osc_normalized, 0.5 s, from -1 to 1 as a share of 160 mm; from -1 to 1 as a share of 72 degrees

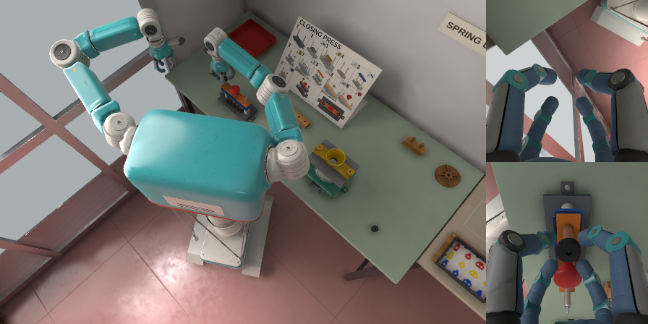R 484 61 154, -1 -3 -100, 20 -98 3, 33, tips 0 -23 123, 24 0 123, 0 23 123, -23 0 123. L 416 269 274, 0 0 -100, -34 -94 0, 32, tips 0 23 123, 23 0 123, 0 -22 123, -23 0 123. Base. Camera -342 -263 1258, 37 13 -92, 21 -98 -6

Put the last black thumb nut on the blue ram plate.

[0.000, -0.002, 0.134, 0.000, 0.000, 0.000, 0.47, 0.000, 0.000, 0.000, 0.000, 0.000, 0.000, 0.000, 0.000, 0.000, 0.000, 0.000, 0.000, 0.000, 0.000, 0.000, 0.000, 0.000, 0.000, 0.50, 0.000, 0.000, 0.000, 0.000, 0.000, 0.000, 0.000, 0.000, 0.000, 0.000, 0.000, 0.000, 0.000, 0.000, 0.000]
